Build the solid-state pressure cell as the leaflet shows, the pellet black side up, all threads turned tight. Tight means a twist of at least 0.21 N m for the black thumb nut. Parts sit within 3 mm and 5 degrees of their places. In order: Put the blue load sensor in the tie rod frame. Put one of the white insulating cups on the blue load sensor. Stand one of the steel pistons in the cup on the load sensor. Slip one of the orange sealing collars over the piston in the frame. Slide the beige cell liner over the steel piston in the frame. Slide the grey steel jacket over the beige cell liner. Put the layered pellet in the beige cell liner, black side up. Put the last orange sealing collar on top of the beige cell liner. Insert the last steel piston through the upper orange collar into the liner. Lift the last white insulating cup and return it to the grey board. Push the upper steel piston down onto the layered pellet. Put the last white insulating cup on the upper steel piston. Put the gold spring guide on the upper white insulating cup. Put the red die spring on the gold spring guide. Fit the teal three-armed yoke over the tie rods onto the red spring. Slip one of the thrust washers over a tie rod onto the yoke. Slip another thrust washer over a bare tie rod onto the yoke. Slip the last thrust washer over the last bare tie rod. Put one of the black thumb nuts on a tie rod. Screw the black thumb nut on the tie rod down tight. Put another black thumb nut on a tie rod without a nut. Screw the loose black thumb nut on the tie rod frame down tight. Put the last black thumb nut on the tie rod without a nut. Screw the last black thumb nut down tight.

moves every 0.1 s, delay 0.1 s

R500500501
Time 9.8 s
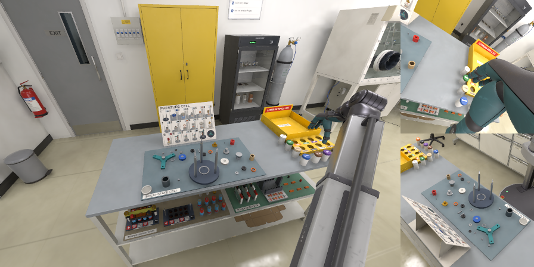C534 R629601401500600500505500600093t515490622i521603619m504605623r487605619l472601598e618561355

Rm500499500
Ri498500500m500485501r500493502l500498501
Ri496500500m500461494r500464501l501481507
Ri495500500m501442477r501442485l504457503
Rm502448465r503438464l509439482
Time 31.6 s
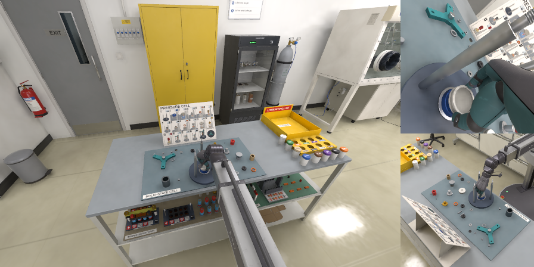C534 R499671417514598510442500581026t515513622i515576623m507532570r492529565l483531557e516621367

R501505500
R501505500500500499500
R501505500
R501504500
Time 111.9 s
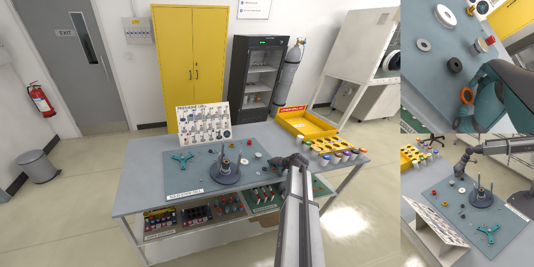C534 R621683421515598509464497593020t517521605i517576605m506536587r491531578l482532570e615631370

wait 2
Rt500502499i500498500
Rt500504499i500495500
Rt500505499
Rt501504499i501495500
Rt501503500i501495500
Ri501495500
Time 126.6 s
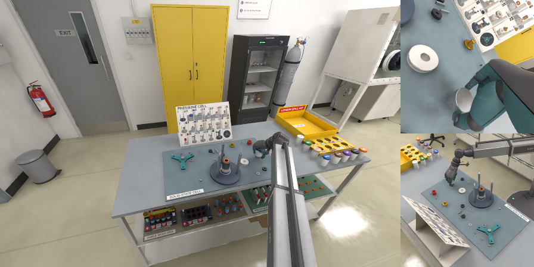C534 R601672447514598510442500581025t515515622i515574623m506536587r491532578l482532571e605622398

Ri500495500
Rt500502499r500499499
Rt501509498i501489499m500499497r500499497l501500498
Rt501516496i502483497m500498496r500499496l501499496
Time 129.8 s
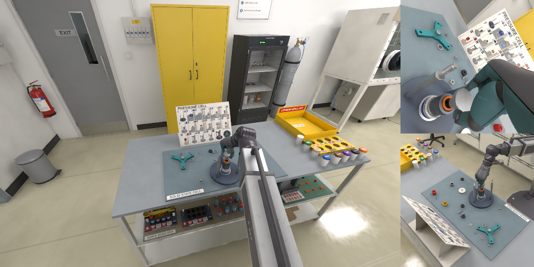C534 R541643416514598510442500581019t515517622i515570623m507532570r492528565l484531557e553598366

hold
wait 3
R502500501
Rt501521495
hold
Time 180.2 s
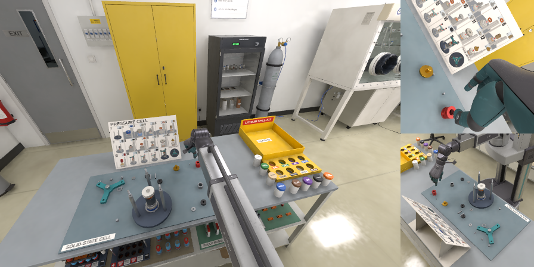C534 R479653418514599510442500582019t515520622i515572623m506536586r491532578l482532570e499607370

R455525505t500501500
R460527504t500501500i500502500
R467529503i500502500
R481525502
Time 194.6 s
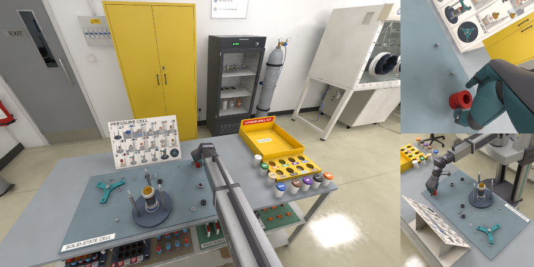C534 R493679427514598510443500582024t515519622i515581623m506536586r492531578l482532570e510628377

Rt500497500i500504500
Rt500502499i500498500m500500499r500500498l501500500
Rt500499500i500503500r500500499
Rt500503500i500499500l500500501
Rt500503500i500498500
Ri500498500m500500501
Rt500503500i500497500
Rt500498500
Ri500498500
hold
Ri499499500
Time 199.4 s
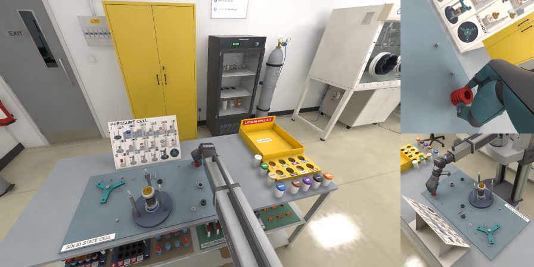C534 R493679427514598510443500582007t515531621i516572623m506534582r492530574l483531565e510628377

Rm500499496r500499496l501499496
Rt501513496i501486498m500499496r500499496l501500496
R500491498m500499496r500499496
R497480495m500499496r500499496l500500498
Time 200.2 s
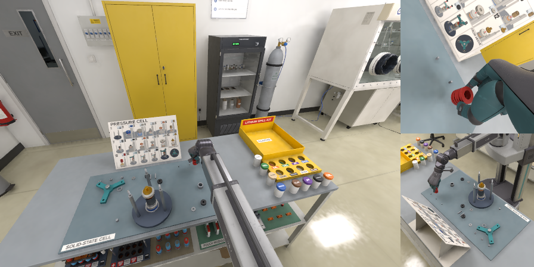C534 R486666419514598510443500582005t515532622i516573623m507531573r492528566l483530558e504616368

R473473464
R473473463m500501498r499501498
R473474463
R473473464
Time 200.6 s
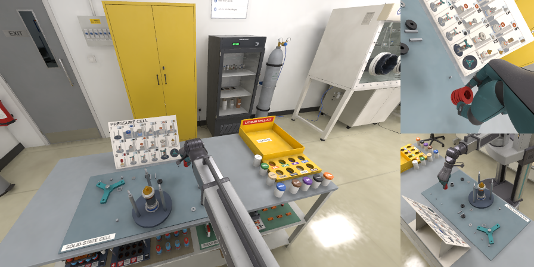C534 R474654403515598511443500582006t515532622i516573623m507532570r492528565l483531557e494606353

R473474465
R473474464
R474474464
R473473464
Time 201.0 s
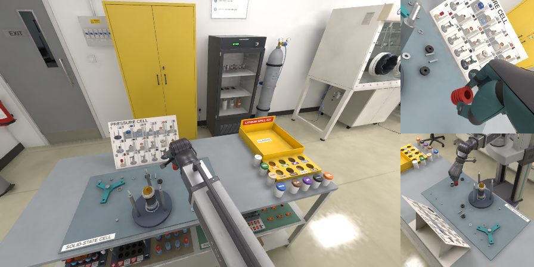C534 R460641385515598511443500582006t515532622i516573623m507532570r492529564l483531557e485597339

R473474465
R472474464
R473477463
R473481464
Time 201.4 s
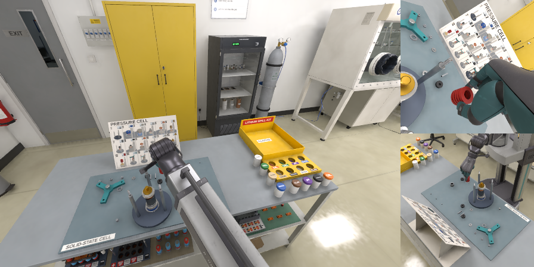C534 R449631371515598511443500582006t515532622i516573623m507532570r492529564l483531557e475588325

R475492467
R477506470
R485515480
R495518493
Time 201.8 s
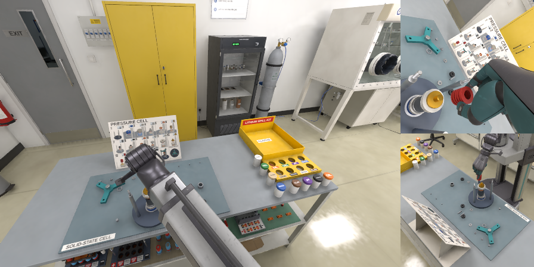C534 R438630357515598511443500582006t515532622i516573623m507532570r492529564l483531557e467589315

R500513500
hold
hold
hold
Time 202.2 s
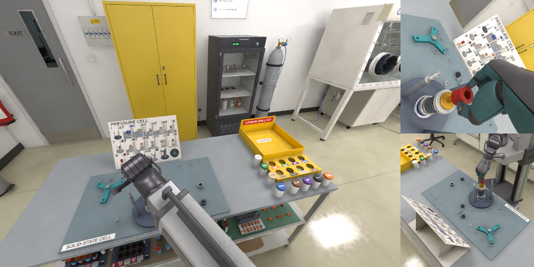C534 R437635356515598510443500582006t515532622i516573623m507532570r492529564l483531557e467592314

R502500501t501514495r500500498l501500500
R502503501
R502504501
R502504501
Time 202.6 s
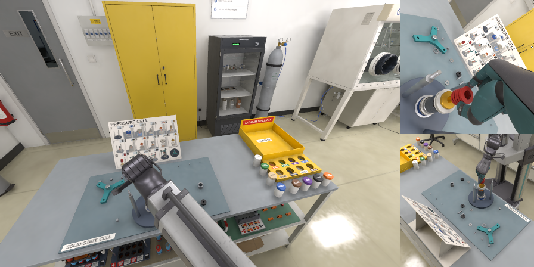C534 R438636356515598510443500582006t515532621i516573623m507532570r492529564l483531556e467593314

R502505501
R501505501
R501505501
R501505501
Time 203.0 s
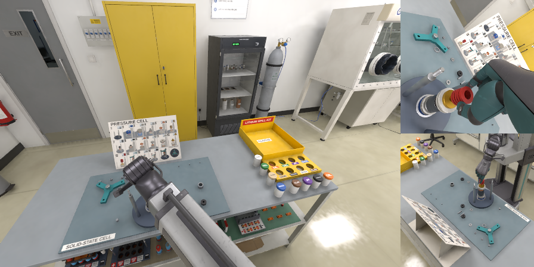C534 R438638356514598510443500582006t515532621i516573623m507532570r492529564l483531556e468595314

R501505501
R501504501
R501504501
R501505501
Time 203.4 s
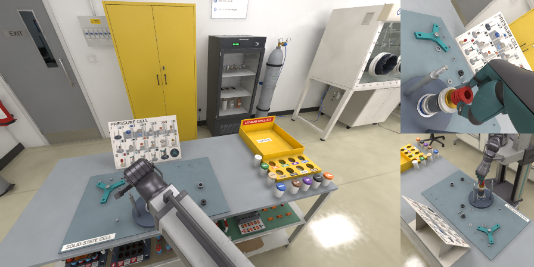C534 R438641356515598510443500582006t515532621i516573623m507532570r492529564l483531556e468597314

R501505501
R501504501
R501504501
hold
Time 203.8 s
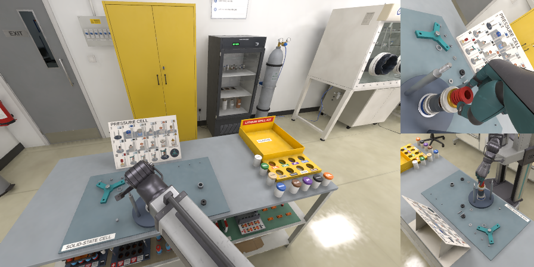C534 R438643356514598510443500582005t515532621i516573623m507532570r492529564l483531556e468599314

hold
R501500501
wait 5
R502499501t501507498i501493499r500500499
Rt500501500i500501500r500500499
R501499501t500499500r499500500
R501497501t500499500r499500500
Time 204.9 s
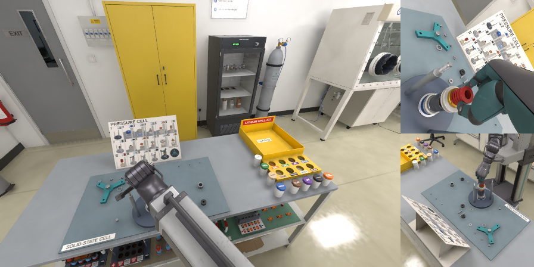C534 R438642356514598510443500582007t515532622i516575623m507532570r492529564l483531556e468598314

R501489501t500499500i500499500r500500499
R498480502t500499500i500501500r500500499
R487474506500504501500t500494500i500505500m500500501r500500501l500500501
R475477512499508502500t500487500i500507500m500501508r500501505l500500502
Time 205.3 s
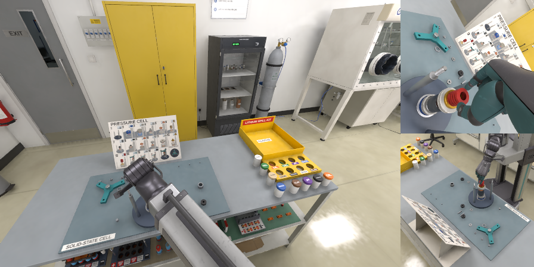C534 R437636356514598510444500583009t515530622i516576623m507532570r492528564l483531556e465592315

R465491516499510503500i499505500m500502509r500501506l500500508
R459507518499511503500i499501500m500502509l500499508
R459518518499511503500i499498500m500501505r499501505l499501510
R460522518499512504500t500498500i500497500m500501504
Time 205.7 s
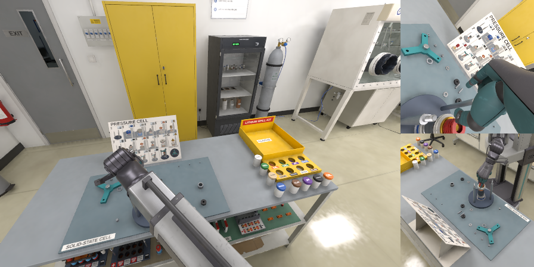C534 R420635363512599506457500590024t515518622i515581623m507534579r492529571l483530563e446592323

R461523517500512504500m500501503r499501503
R460524517500511503500m500501503r500501503
R461524517499511503500m500501503r500501503l501501502
R461524517499511504500m500501503l501501502
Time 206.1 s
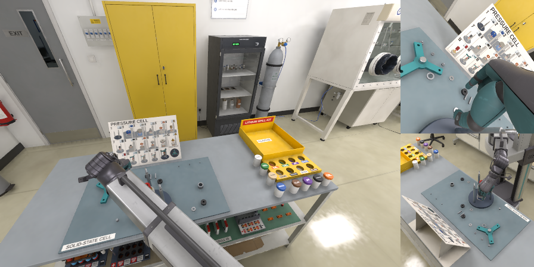C534 R403645370509600503474499596025t515517622i515579623m507535583r491531576l481531568e427600330

R461524517500511504500m500501503r500500502l501501502
R461525518500511503500r500500501
R462525517499511503500m499501502
R464524516499511504500
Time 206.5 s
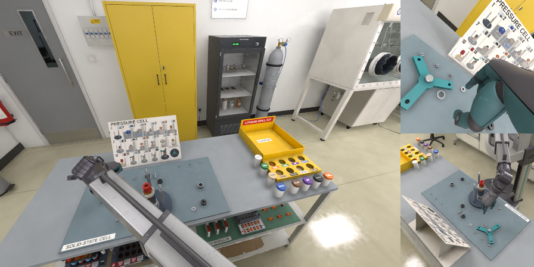C534 R385656378505600501491499600025t514517622i515579623m507536586r491531578l482532570e408609337

R468527514500510503500
R474528511500507502500
R485525507500504502500
R495518503
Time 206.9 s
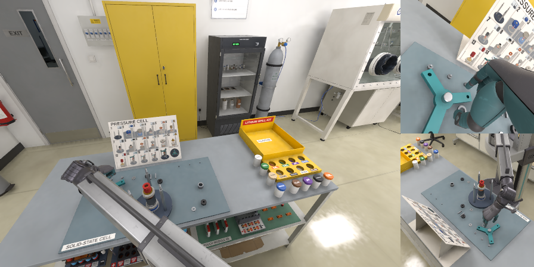C534 R372668383501600500504500600026t515517622i515579623m506537587r491531578l482532570e395620342

R500509501
hold
R501500501
hold
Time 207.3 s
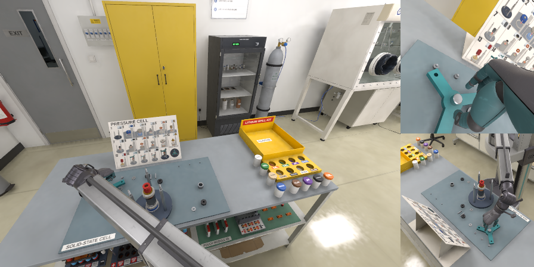C534 R371672383500600500504500600026t515517622i515579623m506537587r491531578l482532570e395622342

R501501501i500501500
R500504501t501504500i500498500
R499509502
R499511502
R500511501t500502500
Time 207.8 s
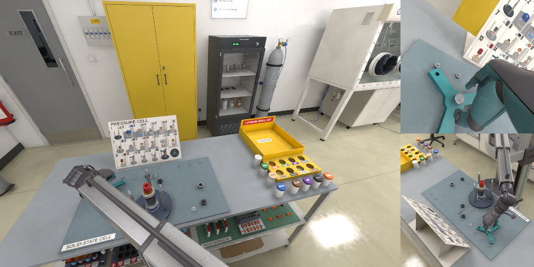C534 R370675384500600500504500600022t515520622i515577623m506537587r491531578l482532570e394625343

R501508501t500502500i500497500
R501505501t500502500i500494500
Rt500503500i500493500
Rt500503500i500492499
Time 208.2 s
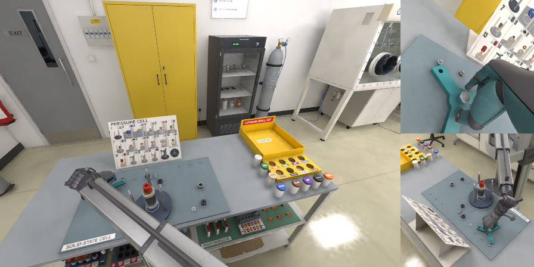C534 R370678384500600500504500600018t515522622i515573623m506537587r491531578l482532570e394627343

Rt500503500i500493499
Rt500503500i500494499
Rt500503500i500499500
Rt500504500i500505500
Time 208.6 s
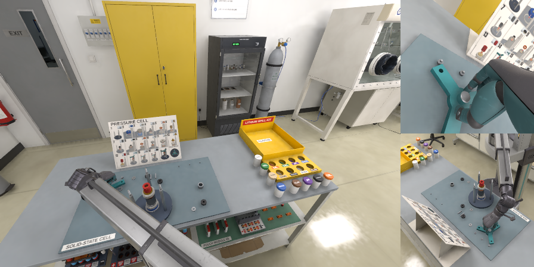C534 R370678384500600500504500600011t515526622i515566622m506537587r491531578l482532570e394627343

Rt500504500
Rt499504500
Rt499504500i499505500
Rt499504500i499505500
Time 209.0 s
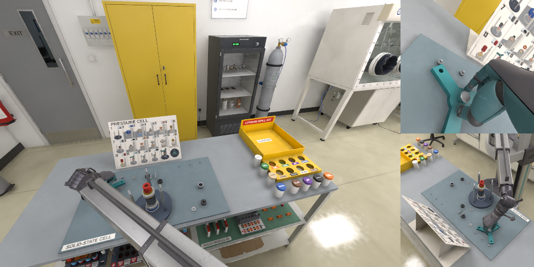C534 R370678384500600500504500600009t515530622i515571622m506537587r491531578l482532570e394627343

Rt500504500
Rt501500500
Rt501505498i501495500m500499498r500500498l500500499
Rt502513495i502486499m501498496r500499496l501499497
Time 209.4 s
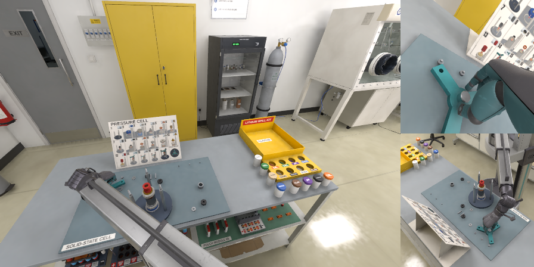C534 R370678384500600500504500600009t515531622i515574622m506537587r491531578l482532570e394627343

Rt502520492i502479497m501498496l502499496
Ri502484497m501498496r500499496l502499496
Rt502517493i502484496m500498496r500499496l502500496
Rt502517493i502483496m500498496r500499496l501499496
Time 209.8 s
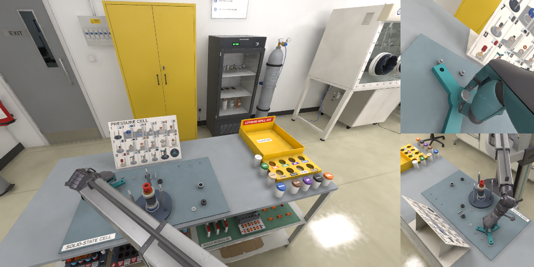C534 R370678384500600500504500600000t515536620i516567623m507534582r492530574l483531565e394627343

Rm500499496r500499496l501499496
Rt502518493m500499496r500499496l501499496
R501498501m500499496r500499496
R503488500m500499496r500499496l500500498
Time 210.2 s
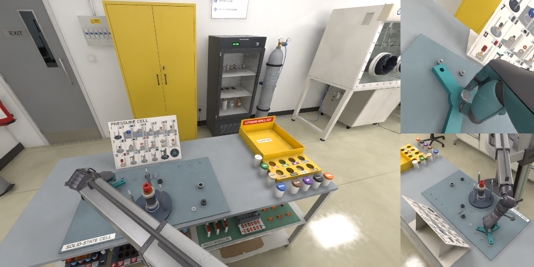C534 R370678384500600500504500600000t515536621i515567623m507533577r492529570l484530560e394627343

R507476499500497500500t502517493m500499496r500499496l500500498
R516467495500491500500m500499496r500500496
R525462491499486500500
R530463490499483500500i503482495m500500497r500500497l500501499
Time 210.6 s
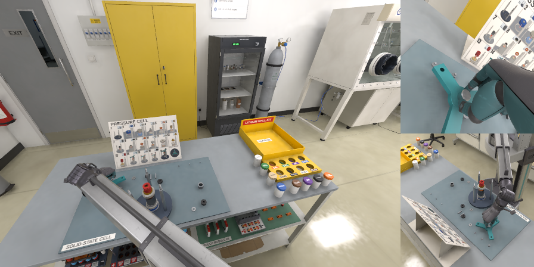C534 R376665381500600500492500600000t515537621i515568623m507532572r492528566l483530558e404616340

R531467490500482501500
R531469489500482501500
R532468489500482500500
R532469489500482500500r500501498
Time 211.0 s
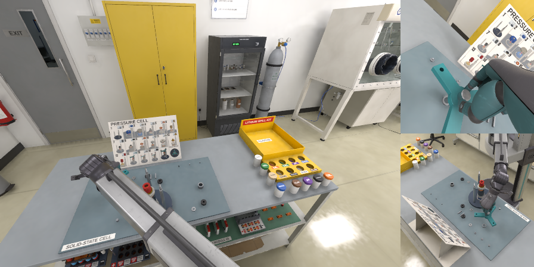C534 R390652376500600500465500594000t515537621i516568622m507532571r492528565l483531556e423604336

R531470489499482500500
R531469490499482500500
R531470490500483500500
R532470489500483500500
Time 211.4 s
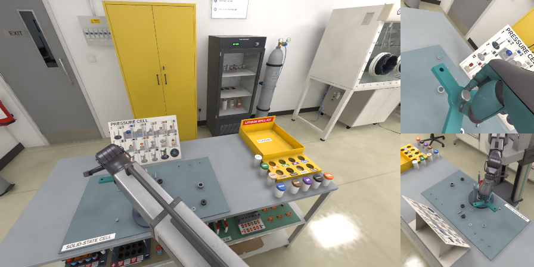C534 R403639370500600500441499581000t515537621i516568622m507532571r492529564l483531556e441594334

R532470490499482499500
R533469489499482499500
R534470488500482500500
R538472487500482500500
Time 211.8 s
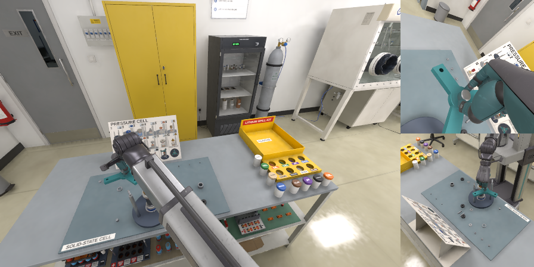C534 R417626365500600501422499562000t515537621i516568622m507532571r492529564l483531556e458583333

R541476486499483500500
R543485485499487500500
R540496486499491499500
R527507491499495499500
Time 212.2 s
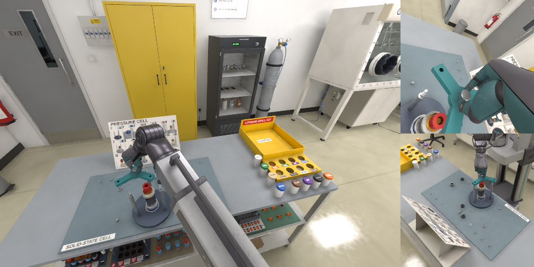C534 R434619358500600501411499545000t515537621i516568622m507532571r492529564l483531556e475579330

R514513497
R505510500
R502503501
hold
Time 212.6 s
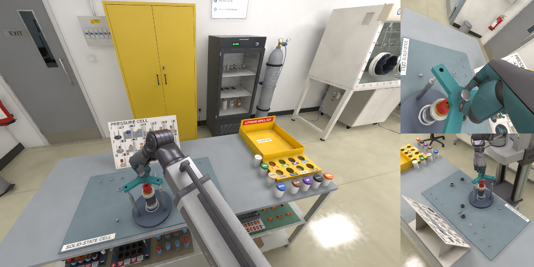C534 R437623356500600500410500544000t515537621i516568622m507532571r492529564l483531556e478582329

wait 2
R502501501
R504503500
R504504500500501500500
R502504500
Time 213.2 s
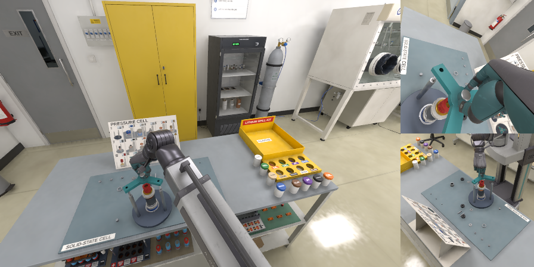C534 R438624356500600500410500544000t515537621i516568622m507532571r492529564l483531556e479584329

R501504501
R501505501
R501505501
R501504501
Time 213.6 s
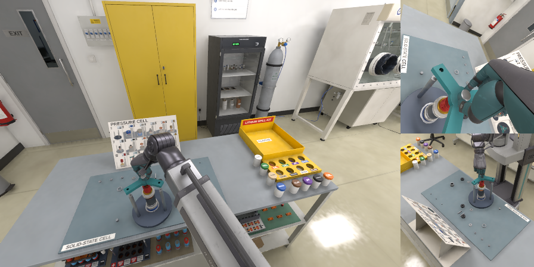C534 R438627356500600500410500544000t515537621i516568622m507532571r492529564l483531556e479586329

R501504501
R502504501
R502504501
R501505501
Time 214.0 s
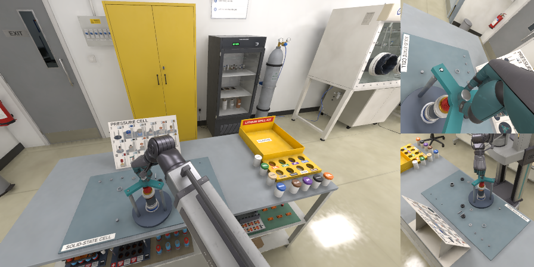C534 R438629356500600500410500544000t515537621i516568622m507532571r492529564l483531556e479588329

R501505501
R501504501
R501504501
R501505501
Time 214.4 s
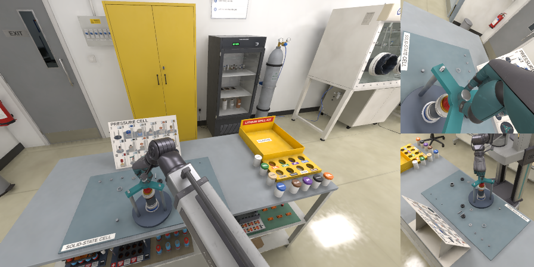C534 R438632356500600500410500545000t515537621i516568622m507532571r492529564l483531556e479590329

R501505500
R501504500
R501502501
R501499501
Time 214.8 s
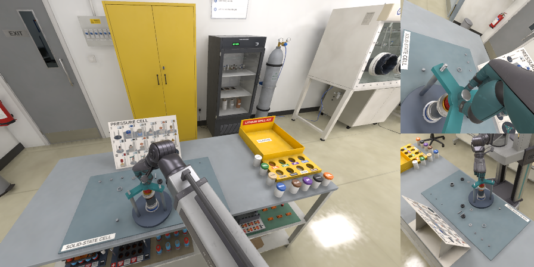C534 R438634356500600500410500544000t515537621i516568622m507532571r492529564l483531556e479591328

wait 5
R502499501t501515494i502484496
Rt501507498i501493499
Rt500499500i500501500r500501500
R501497501r500501500
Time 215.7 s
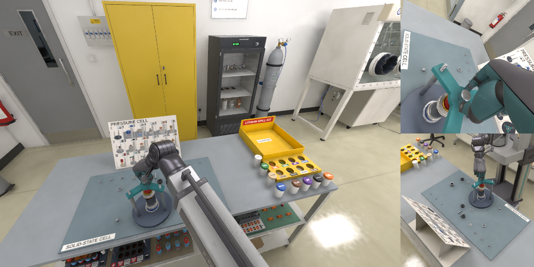C534 R438633356500600500410500544000t515536621i516569623m507532571r492529564l483531556e479591328

R501489501t500499500r500499500
R501481501i500501500r500499500
R501479501t500499500
R501483502t500495500i500503500m500500505r500500503l500500502
